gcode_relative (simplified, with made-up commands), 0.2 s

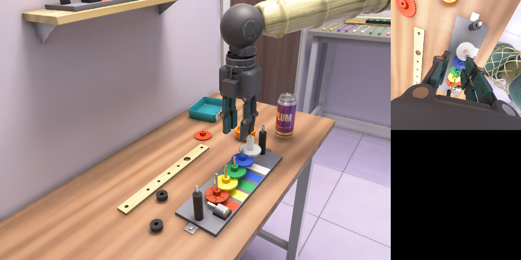R 689 -33 133, 1 1 -100, -99 -15 -1, 34. Camera 294 456 488, 65 -57 -50, -69 -72 -6

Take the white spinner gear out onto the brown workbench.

G91 G1 X-15.0 Y-17.1 Z-10.4
